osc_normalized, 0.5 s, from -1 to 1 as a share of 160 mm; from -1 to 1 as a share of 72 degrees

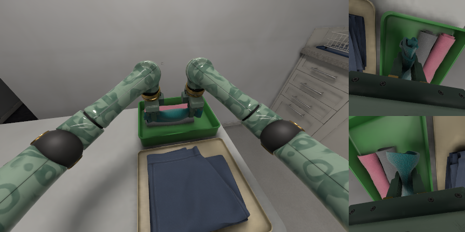R 637 -126 139, 19 1 -98, -98 -6 -19, 21. L 631 32 140, 20 1 -98, 98 6 20, 18. Base. Head -6 42. Camera 194 -9 527, 74 -8 -67, -10 -99 0

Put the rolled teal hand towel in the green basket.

[0.073, -0.015, -0.361, -0.011, 0.034, 0.010, 0.78, 0.071, -0.020, -0.364, 0.004, 0.031, 0.004, 0.79, 0.000, 0.000, 0.000, 0.000, 0.000]
